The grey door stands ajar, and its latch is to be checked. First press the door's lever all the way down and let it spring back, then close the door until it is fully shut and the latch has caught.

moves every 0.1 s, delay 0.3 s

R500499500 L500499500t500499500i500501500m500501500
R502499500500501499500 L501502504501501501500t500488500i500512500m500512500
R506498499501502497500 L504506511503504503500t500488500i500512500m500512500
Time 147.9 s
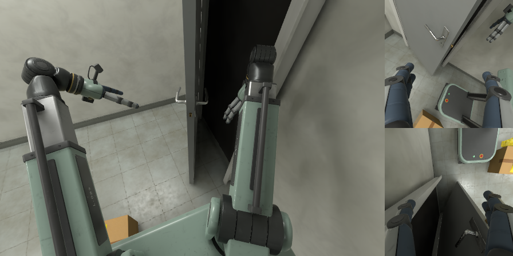C553 R552630366500600500407500464126t500425646i512574647m488574647e547579344 L439611366566569530565469430126t500575645i512426647m488426647e409577326

R513496498501505495500 L507513522506508505500t500490500i500511500m500511500
R520494496502507492500 L511520534510511508500t500493500i500511500m500511500
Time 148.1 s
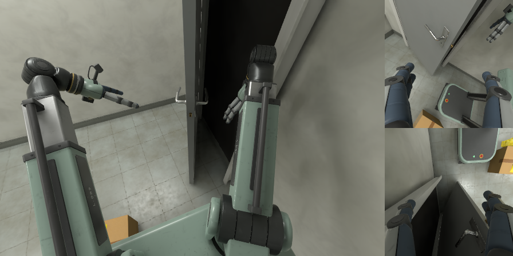C553 R552630366500600500406500465126t500425646i512574647m488574647e547579344 L439611366566569530565469430124t500571646i512430647m488430647e409577326

R527492495503509490500 L514526543513515511500t500494500i500511500m500511500
R533490493504511487500 L518530549515518513500t500494500i500511500m500511500
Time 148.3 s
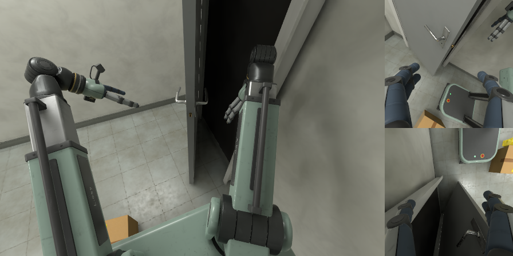C553 R554630366503600501406503467126t500425646i512574647m488574647e547578343 L440613369565570530562473427107t500563646i512439647m488439647e410578329

R536487492504513485500 L519531550516519514500t500494500i500511500m500511500
R537486491504513484500 L519531549517520515500t500493500i500511500m500511500
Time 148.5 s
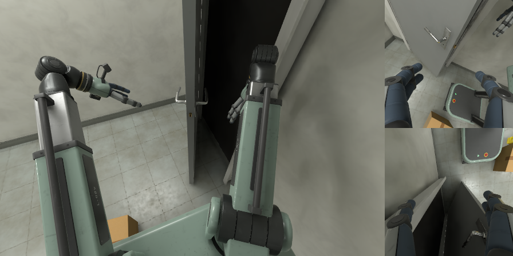C553 R558628365508600502405508471126t500425646i512574647m488574647e548578342 L442617376564571530557482420096t500559646i512446647m488446647e412581336

R534486492504512485500 L518529546517520515500t500492500i500511500m500511500
R530488492504511487500 L518527543518520515500t500491500i500505500m500505500
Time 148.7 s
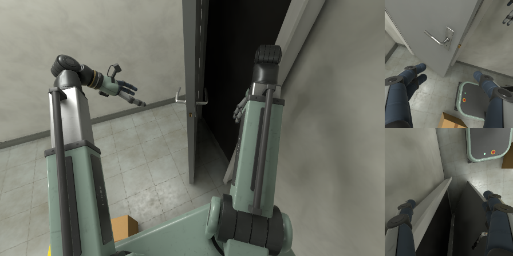C553 R565627364517599504404517479126t500425646i512574647m488574647e549577340 L446623385561573529549494413086t500555646i512452647m488452647e416584344

R523490493503508490500 L518525539518520514500t500491500i500505500m500505500
R517492495502506493500 L518523536518520514500t500491500i500504500m500504500
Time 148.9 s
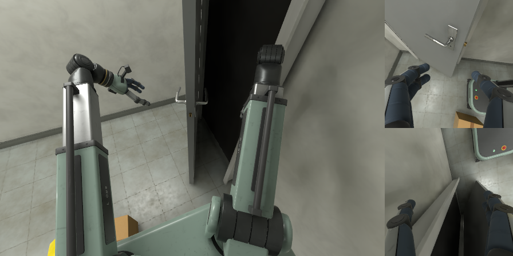C553 R571624362526596504404526487126t500425646i512574647m488574647e550576338 L449628393558576529537507407075t500551646i512459647m488459647e420587352

R510494497501504495500 L517522533517520514500t500491500
L517520530517520515500t500497499i500506499m500506499
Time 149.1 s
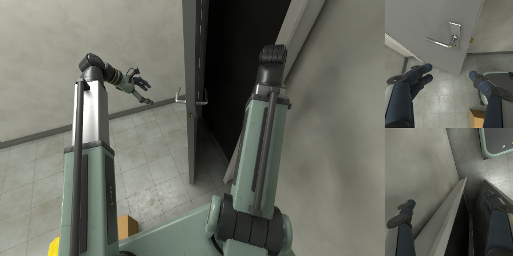C553 R576622361532594505406533493126t500425646i512574647m488574647e550576337 L452633400555578530525520405067t500545646i512461647m488461647e424590358

L516519526517519515500t500487498i500512498m500512498
L516516523517520515500t500498500i500499500m500499500
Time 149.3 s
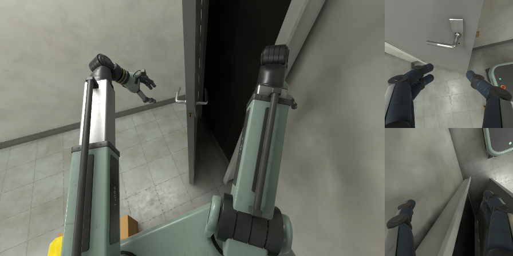C553 R578621360536593504407536496126t500425646i512574647m488574647e551576336 L455637406553579532511531406059t500540646i512464647m488464647e428592362

L515514519517520515500
L515513516517520514500i500494501m500494501
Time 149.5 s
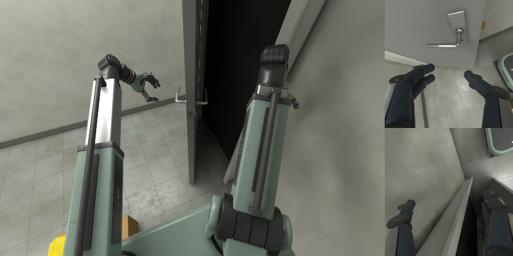C553 R579621360537593504407537497126t500425646i512574647m488574647e550576336 L458640411549580534496541409050t500536645i512469646m488469646e432595366

L514511512517519514500t500502500
L513509509516518513500
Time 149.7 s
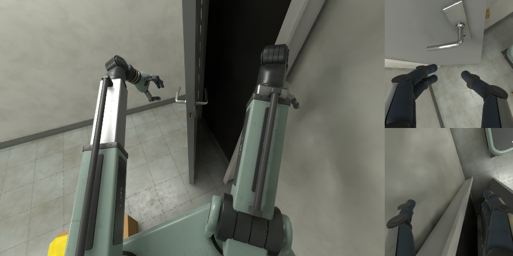C553 R579621360537593504407537497126t500425646i512574647m488574647e550576336 L461643415546581536482549415050t500534646i512467647m488467647e435597368

L510506506513515511500
L507504504509511508500
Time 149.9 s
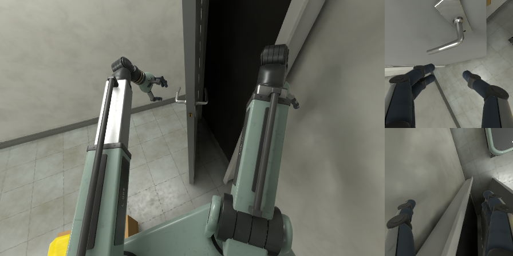C553 R579621360537593504407537497126t500425646i512574647m488574647e550576336 L463645417544581539468555423054t500536646i512465647m488465647e439599369

L504502502506506505500
L501501500503503502500
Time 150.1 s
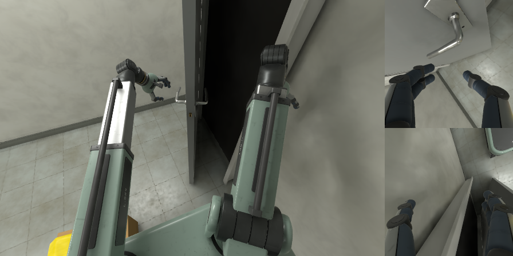C553 R579621360537593504407537497126t500425646i512574647m488574647e550576336 L465647419542580542456559432054t500536646i512465647m488465647e441600368

hold
hold
